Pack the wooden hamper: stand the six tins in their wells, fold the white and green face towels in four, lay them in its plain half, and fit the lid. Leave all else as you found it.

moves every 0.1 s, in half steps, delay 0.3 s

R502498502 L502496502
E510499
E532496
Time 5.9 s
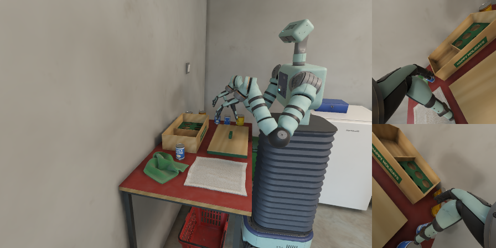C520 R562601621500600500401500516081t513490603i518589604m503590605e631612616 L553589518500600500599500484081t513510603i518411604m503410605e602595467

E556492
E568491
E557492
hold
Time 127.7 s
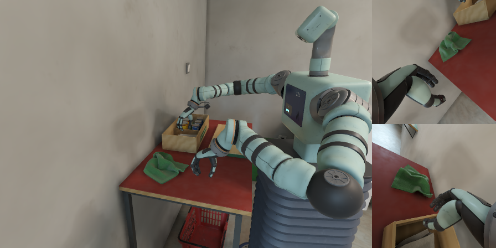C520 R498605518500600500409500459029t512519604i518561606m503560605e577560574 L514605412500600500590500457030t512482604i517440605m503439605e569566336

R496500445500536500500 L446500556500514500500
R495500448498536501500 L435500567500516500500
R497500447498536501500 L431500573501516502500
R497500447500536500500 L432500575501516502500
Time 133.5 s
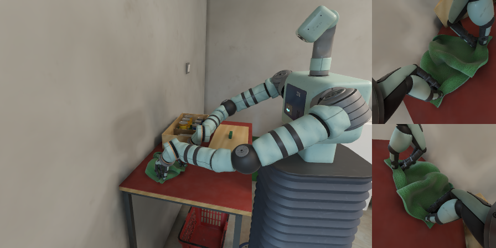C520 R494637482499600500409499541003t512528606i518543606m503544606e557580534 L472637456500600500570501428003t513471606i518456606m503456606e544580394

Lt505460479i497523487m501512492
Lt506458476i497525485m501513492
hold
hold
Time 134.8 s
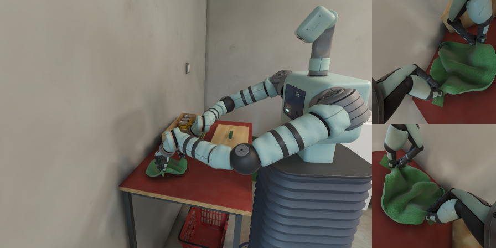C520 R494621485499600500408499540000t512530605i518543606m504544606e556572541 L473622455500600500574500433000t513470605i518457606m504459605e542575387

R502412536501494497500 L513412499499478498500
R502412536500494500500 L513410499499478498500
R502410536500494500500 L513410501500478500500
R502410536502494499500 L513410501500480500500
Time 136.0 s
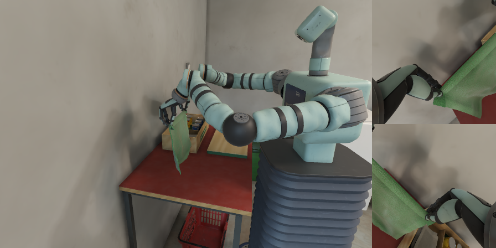C520 R498575506500600500404500528000t513530605i518543606m504544606e561548561 L483575455500600500596500472000t512470605i518458606m504459605e536554382

R545548489 L545546483
R551548487 L549548483
R556548484 L553550482
R558548484 L557548480
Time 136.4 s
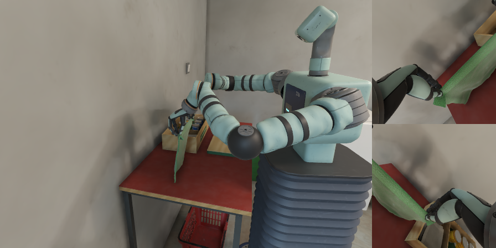C520 R507585503500600500404500528000t513530605i518543606m504544606e564552563 L492585452500600500596500472000t512470605i518458606m504459605e539561376

R560548483 L560548478
R562548482 L560548478
R562546482 L560546478
R563546484 L560548478
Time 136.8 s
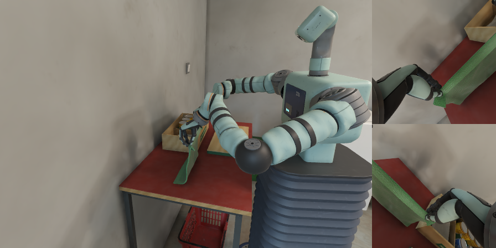C520 R519596500499600500404499528000t513530605i518543606m504544606e566558564 L504596448500600500596500472000t512470605i518458606m504459605e544568369

R565546483 L561546480
R565548483 L561546480
R562546482 L561546480
R562546482e512550486 L563548479
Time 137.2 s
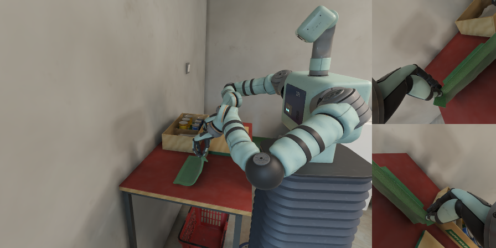C520 R532606496499600500404499528000t513530605i518543606m504544606e567564563 L517606444500600500596500472000t512470605i518458606m504459605e550575364

R565546483 L563548479
R565546483 L561546480e534528479
R560544483 L557544482e533524479
R548534486 L546534485
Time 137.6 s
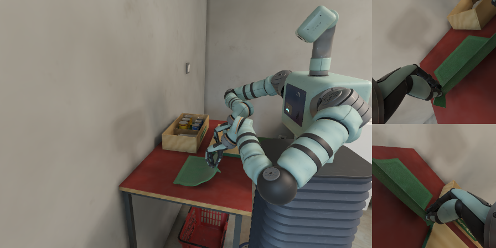C520 R545616492500600500404500528000t513530605i518543606m504544606e569574560 L530617441500600500596500472000t512470605i518458606m504459605e557583359

R534524492 L532522488
R518512497 L517512493
hold
R504500500
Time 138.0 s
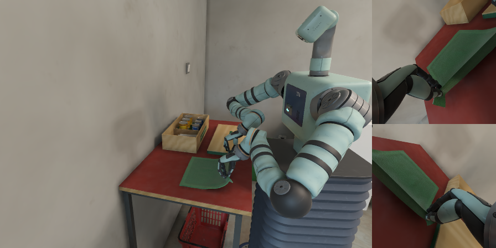C520 R556625489500600500404500528000t513530605i518543606m504544606e572583556 L541625437500600500596500472000t512470605i518458606m504459605e563587356

hold
hold
R494494502500498500500 L496494500500500500500
R481486506 L483486501500498500500
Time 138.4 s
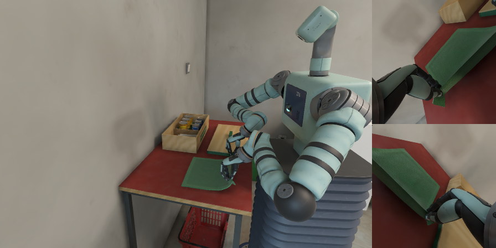C520 R557626488500600500404500528000t513530605i518543606m504544606e572584556 L542626437500600500596500472000t512470605i518458606m504459605e564587356

R461478510499496498500 L463478505500496500500
R442476512499494498500 L447476508500496500500
R434482513501494502500 L439482509500496500500
R435492515502494504500 L439492509499496503500
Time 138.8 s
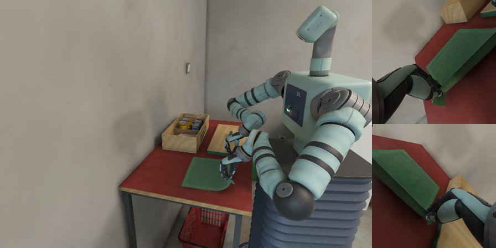C520 R553624489500600500404500527000t513530605i518543606m504544606e571579558 L539624437500600500596500473000t512470605i518458606m504459605e561586357

R437504516501496508500 L443504509501498508500
R443514514502498510500 L446514510503500512500e491496510
R449524513503500512500 L447524510503500512500
R451532512503500512500e499502498 L449530509503500512500
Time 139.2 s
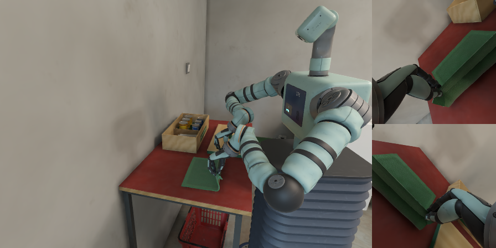C520 R539621492499600500403499523000t513530605i518543606m504544606e569573561 L526621440499600500597501477000t512470605i518458606m504459605e557583360

R454536513502500510500e498504496 L452534510502502510500
R455534513502500510500e498506496 L454534509502502510500
R465528511502500510500 L464528507502500510500
R477518508t505540476i496473484 L477518503501500506500t506460476
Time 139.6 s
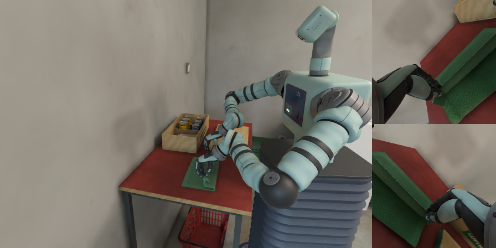C520 R527627495492600502403491523000t513531605i518544606m504544606e569573560 L514627443491600503597509477000t512469605i518457606m504458605e556584363

R491508504t503527487i498485493m499496497 L489508500t504473487i498514493m500503497
Rt500497499i500510501m499513500 L497502497499502503500t501503499i500487502m499483501
R504500500501500502500t500475500i500525501m499529500 Lt500525500i500474501m500472501
Rt500470499i499529499m500528499 Lt500530499i500471499m500469499
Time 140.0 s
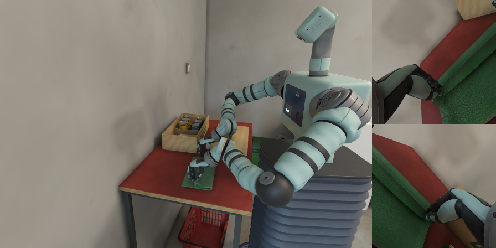C520 R519633497487599503404487523000t513531605i518544606m504544606e569574560 L507633445487599504596514477000t512469605i518457606m504458605e555586365

Ri499524498 Li499478498m500480499
Rt500489499i499511498 Lt500511499m500491499
Rm500502500 Li500496499m500498500
R500498500 L500498500
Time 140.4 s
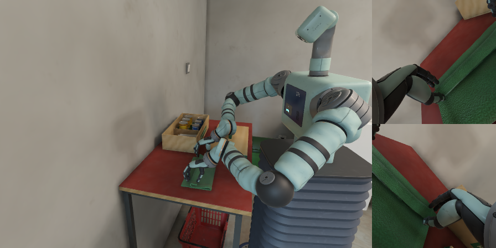C520 R519633497486599504404486523047t513510605i518568607m503570606e569574560 L506633444486599503596514477047t513490605i518432607m503430606e556586365

R487498501t500501500 L488498503t500499500
R472496506 L475496507
R456496510 L459496511
R447496514 L447496514
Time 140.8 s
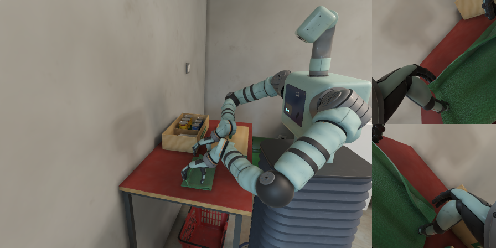C520 R519633497486599503404486523059t513503605i517575605m503574605e569574559 L506633444486599503596514476059t513497605i518425605m503425605e555585366

R447488514e482476495 L446488512e474480526
R456474510t500502500i500497500m500497500 L454474509t500497500i500504500m500503500e476474519
R480454498500496500500t500504500m500498500 L477448492t500492500i500510500m500508500e483468496
R501442487500490500500t500517499i500489500m500494500 L502424469t500488500i500513500m500512500e492462466
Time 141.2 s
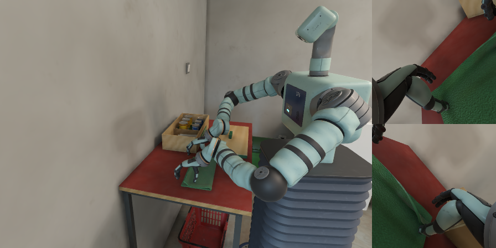C520 R508633499487599503404486523058t513504605i517575605m503574605e566571558 L496633447486599503596514476058t513496604i518425605m503425605e551582371

R510456483502478499500t500501500i500499500m500499500 L517434438499500498500t500493500i500507500m500508500e506462439
R512478482504468498500t500513498i500491499m500494499 L524452414500500496500t501491499i500506499m500503499e521462421
R509490481501466497500t500494500i500503500m500501500 L526462404498502496500t500501500i500501500m500502500
R510494478501466497500 L525466402498502496500t500497500i500502500m500503500
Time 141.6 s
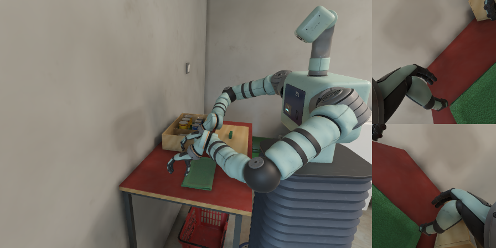C520 R504624498487599503402486517044t513513605i517568605m503570605e564564560 L492621443486599503596514476040t513488605i518436605m503434605e549575364

R512496477501464497500 L523468401498500494500t500491499i500506500m500504500
R512498477503464497500 L525468402498500494500t502476494i499515497m500508498
R512498477503466497500 L525466402498502494500t500499500i500501500m500501500
R512498477500466496500 L525466402i500495501
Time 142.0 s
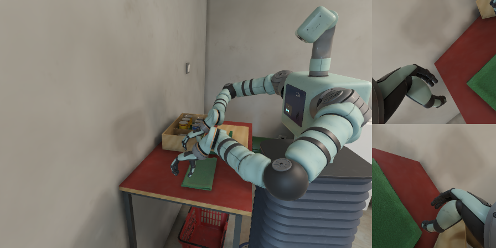C520 R506622494488599501401488494045t513511604i517569605m503570605e564561561 L496614425488599503596512475035t513485604i518438605m503437605e555568350

R512498477500464496500 L525466402500500496500t499512503
R512498477501464497500e491478495 L525466402499500494500
R514498477501466497500e489476494 L524466405498502494500
R512498477501466497500 L524466405498502496500t500501500
